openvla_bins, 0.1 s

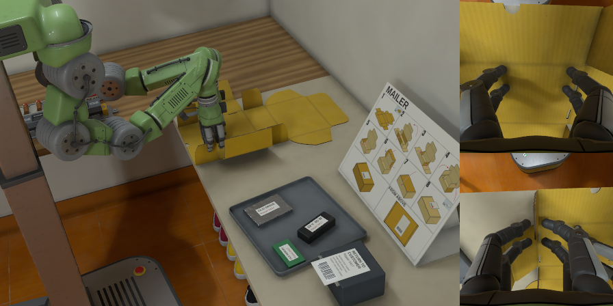R -50 -30 1856, 10 80 59, -30 -54 78, 16, tips 18 -16 147, 18 16 146, -18 16 146, -18 -16 146. L -57 -83 2016, 6 81 58, -30 -54 79, 96, tips 19 56 146, 18 -56 146, -18 -57 147, -18 56 146. Base. Camera 1134, -10 -80 -59

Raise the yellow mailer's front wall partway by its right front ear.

128 128 128 128 128 128 31 128 128 128 128 127 128 128 127 128 128 129 128 128 128 128 128 128 128 195 128 128 128 128 128 128 128 129 128 128 127 128 128 128 128
